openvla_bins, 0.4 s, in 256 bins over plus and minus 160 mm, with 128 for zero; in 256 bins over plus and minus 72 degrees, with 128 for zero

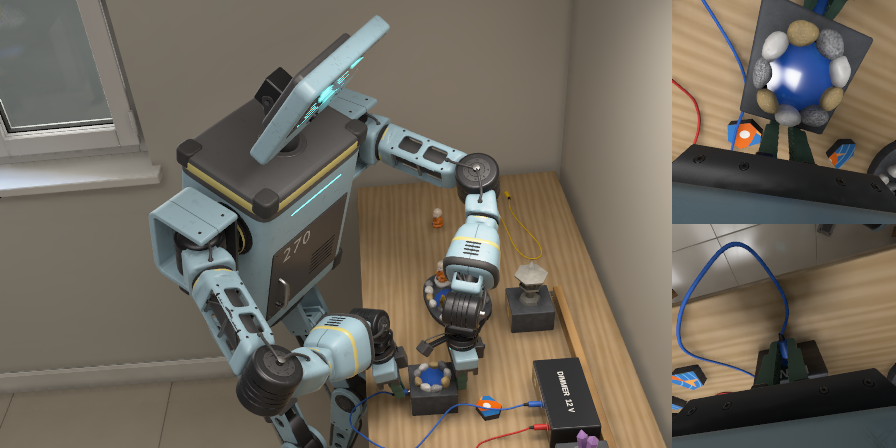R 138 363 1770, 35 75 56, 0 -60 80, 11. L 271 340 1761, 8 79 60, -10 -59 80, 14. Base. Camera 1398, -10 -79 -60

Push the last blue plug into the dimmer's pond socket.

122 128 129 128 128 127 0 128 128 128 128 128 128 32 128 128 128
